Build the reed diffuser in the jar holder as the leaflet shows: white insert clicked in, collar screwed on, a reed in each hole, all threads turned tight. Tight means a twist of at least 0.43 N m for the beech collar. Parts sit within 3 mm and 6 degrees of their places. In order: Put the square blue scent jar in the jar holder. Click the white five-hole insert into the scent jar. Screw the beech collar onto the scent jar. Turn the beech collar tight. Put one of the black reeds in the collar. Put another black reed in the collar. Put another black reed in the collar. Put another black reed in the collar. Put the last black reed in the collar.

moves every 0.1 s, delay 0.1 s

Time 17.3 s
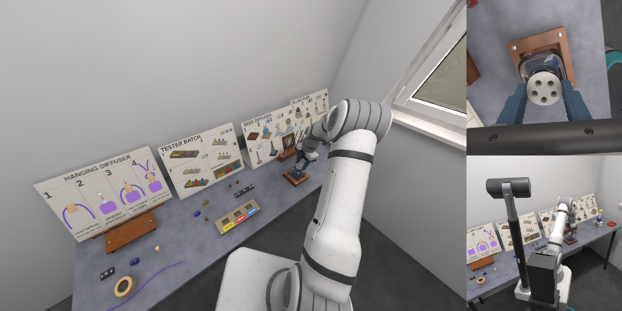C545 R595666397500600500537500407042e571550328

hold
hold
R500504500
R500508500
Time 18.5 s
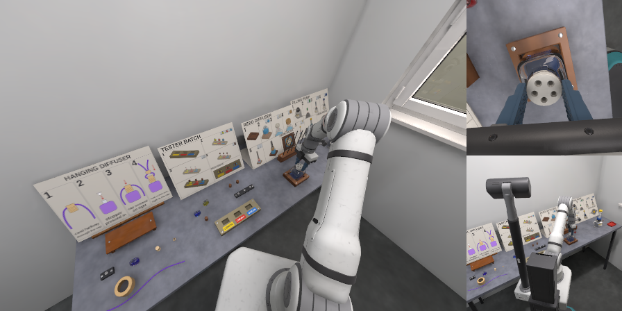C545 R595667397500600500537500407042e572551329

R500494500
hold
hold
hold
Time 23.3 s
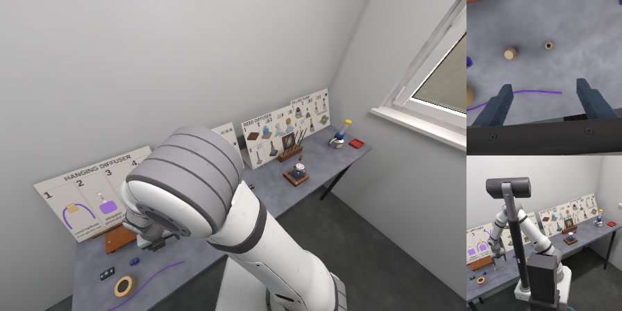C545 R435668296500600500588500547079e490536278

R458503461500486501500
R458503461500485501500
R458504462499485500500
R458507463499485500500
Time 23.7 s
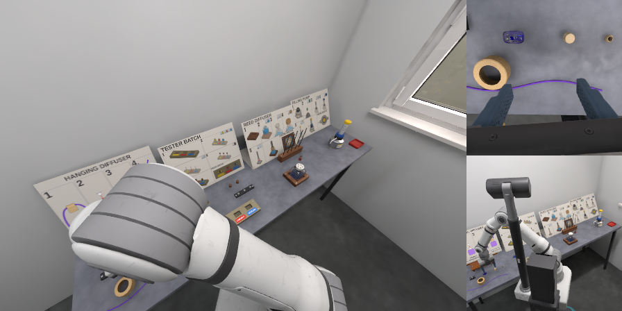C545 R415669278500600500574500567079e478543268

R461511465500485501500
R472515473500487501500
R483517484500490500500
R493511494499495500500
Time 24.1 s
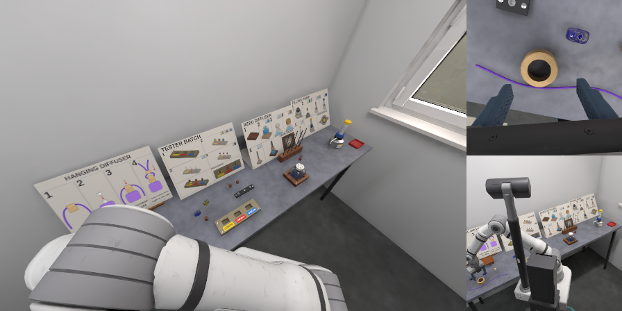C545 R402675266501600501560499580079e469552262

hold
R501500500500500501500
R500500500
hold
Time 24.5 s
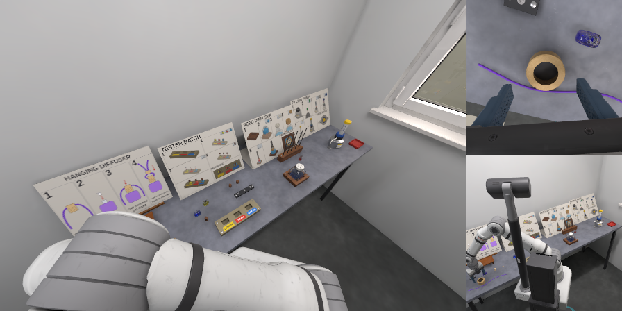C545 R402676265500600500559500581079e469553261

hold
hold
R500508502
R499516504
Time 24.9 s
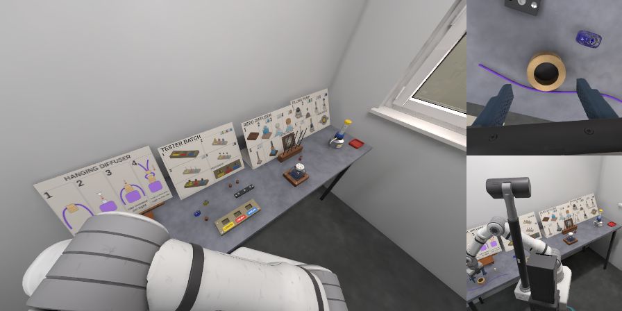C545 R402676266500600500559500581079e469553261

R499520504
R499519503
R500516501
R499512500500500500460
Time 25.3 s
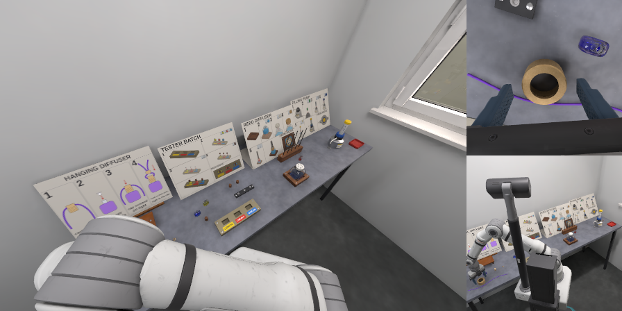C545 R401684267500600500559500581079e465557262

R500508500500500500460
R500504500500500500460
R500501500500500500460
R500500500500500500460
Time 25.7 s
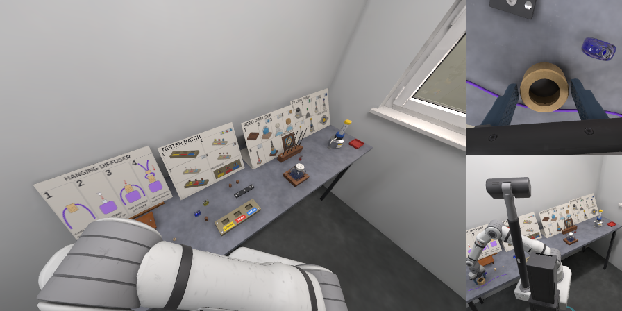C545 R401687267500600500559500581061e464560262

R500500500500500500460
R500500500500500500490
R500500500500500500490
R500500500500500500490
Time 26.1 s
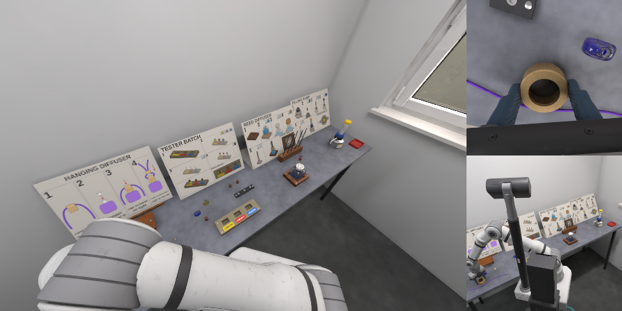C545 R401687267500600500559500581057e463560262

hold
hold
hold
hold
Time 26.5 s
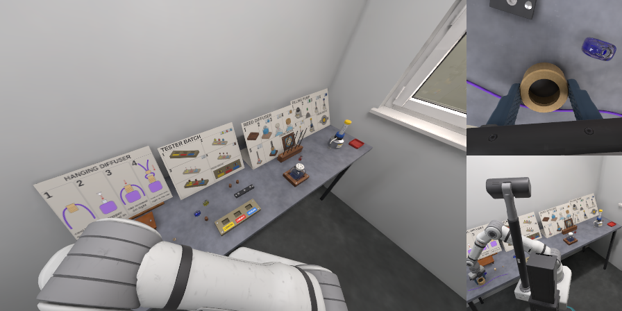C545 R401687267500600500559500581057e464560262

hold
hold
R500487501
R502474502500499500500
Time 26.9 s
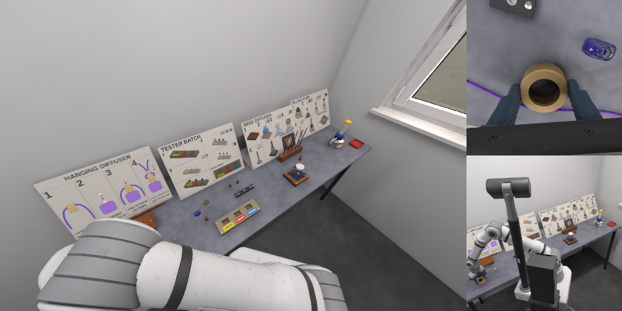C545 R401687267500600500559500581057e464560262

R509463510500495500500
R518461520500490500500
R526466530499485500500
R532476535500483499500
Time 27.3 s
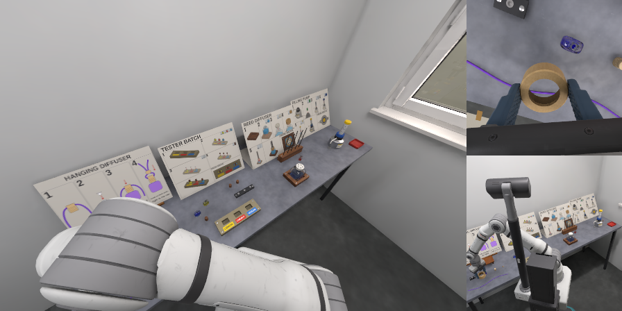C545 R406672273499600500550500586057e471550264

R534484537500481499500
R534489538500481499500
R535491538500481500500
R535492538500481500500
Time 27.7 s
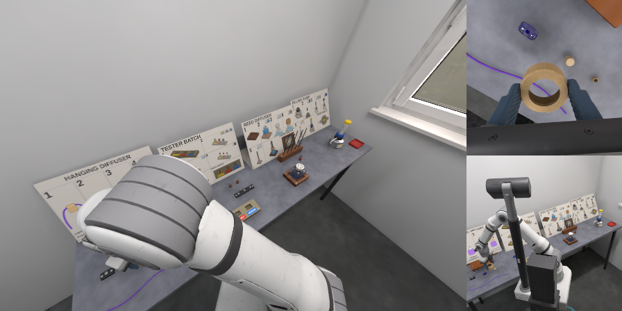C545 R422665291499600500522501598057e484539274

R534492538500481500500
R534492538501481499500
R534492538501480499500
R534492538500480499500
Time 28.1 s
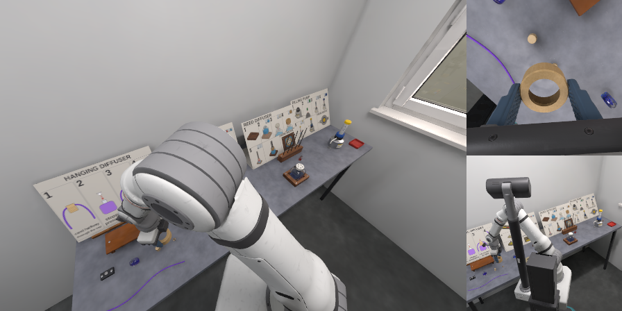C545 R437662307500600500493500600057e494534281

R534492538500481500500
R534492538500481500500
R534492538501481500500
R534492538501481499500
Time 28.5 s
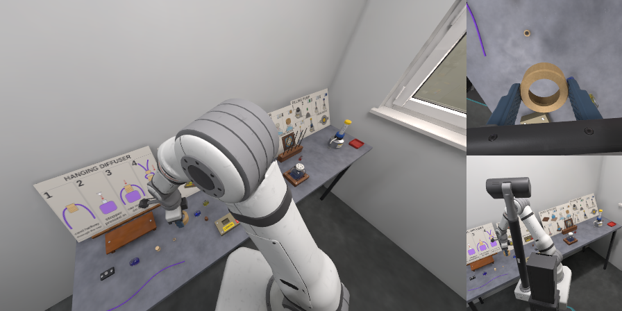C545 R451659323499600500466500594057e503531288

R533492538500481499500
R531493536500482500500
R525497527500485500500
R516500517501489500500
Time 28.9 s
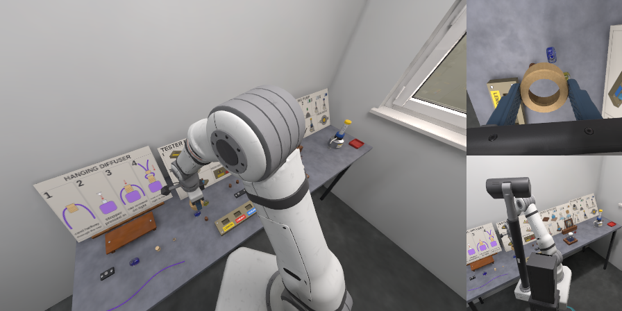C545 R464656338499600499443500582057e510530293

R507501508501494499500
hold
hold
R500500500
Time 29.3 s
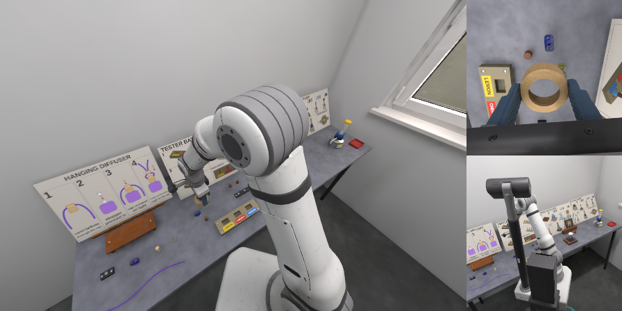C545 R466656340500600500439500579057e510530294

hold
B500500494
B500500483
B500500468
R501500501 B499500452
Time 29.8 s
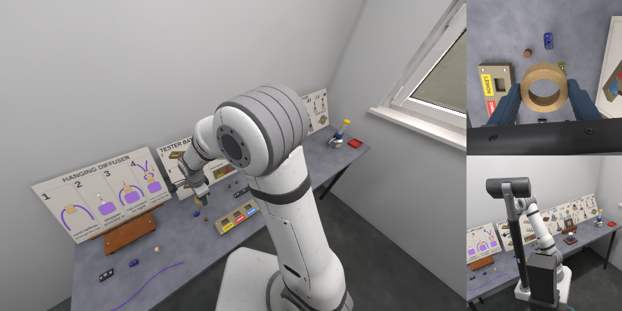C545 R466656340500600500439500579057e510530294

B499500437
B499500424
R501500501 B499500411
B498500400
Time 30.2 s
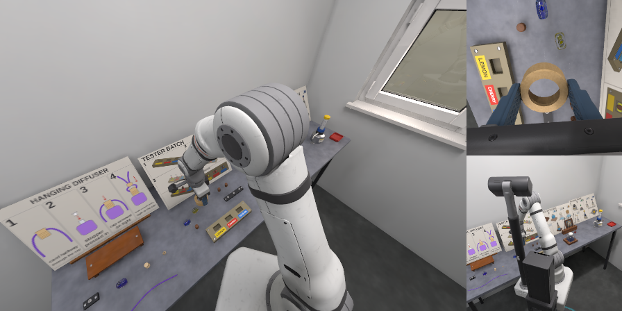C545 R466656340500600500439500579057e510530294

B499499392
B500498387
R502500501 B499500383
B498499382
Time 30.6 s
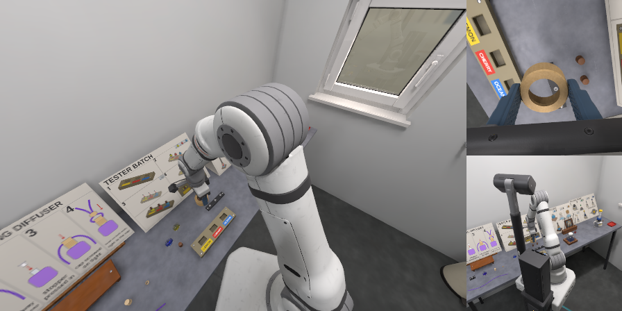C545 R466656340500600500439500579057e508530293

R500499499500501500500 B501496392
R503499502 B500497395
B498497401
B500493416
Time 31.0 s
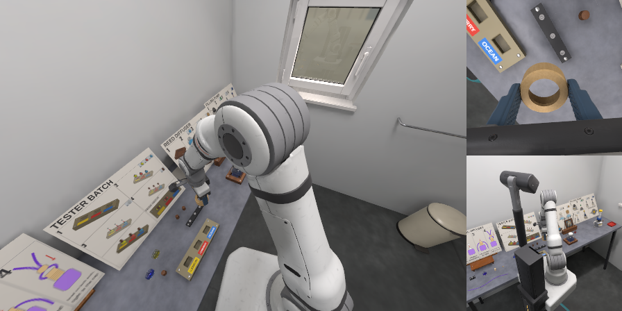C545 R466656341500600500439500580057e510530293

B500492428
R500500500 B499493438
R497500497500499500500 B499491453
hold
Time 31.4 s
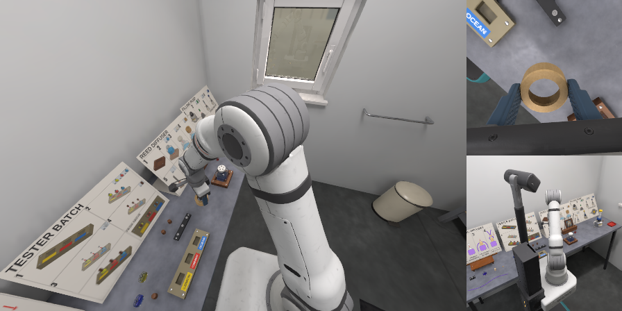C545 R466656341500600500439500579057e511530294

R500500500 B504491480
B513490486
R500501502 B522490495
B531492507
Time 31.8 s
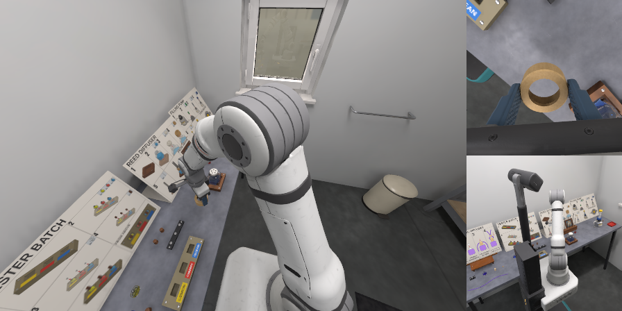C545 R465656340499600500439500579057e510530294

R498500499 B538493515
B544494517
B548495517
B550496517
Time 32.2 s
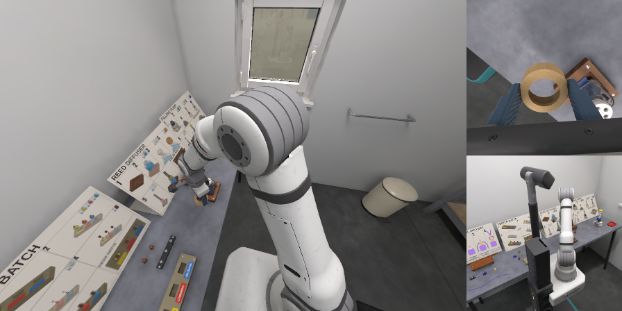C545 R466656340500600500439500579057e509530292

B550496516
B548497516
B544497516
B538498516
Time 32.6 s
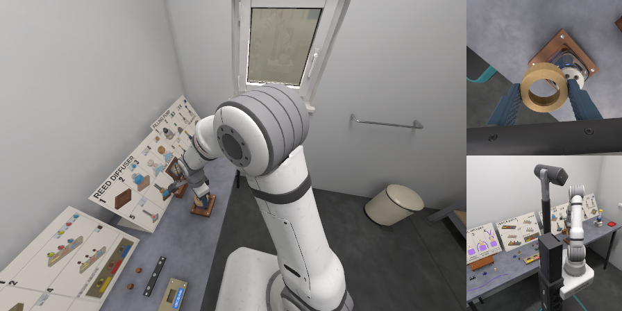C545 R466656340500600500439500579057e510530294

B530498516
B522498515
B513498515
hold
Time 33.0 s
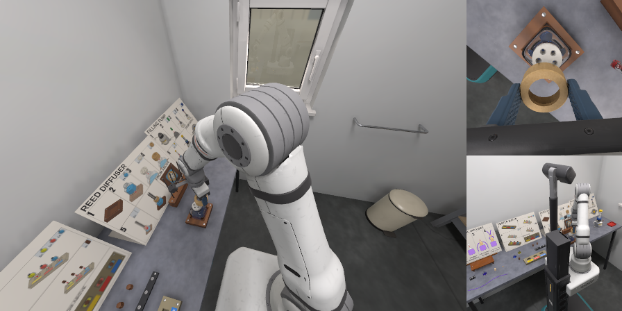C545 R466657340500600499439500579057e510530293

hold
hold
hold
hold
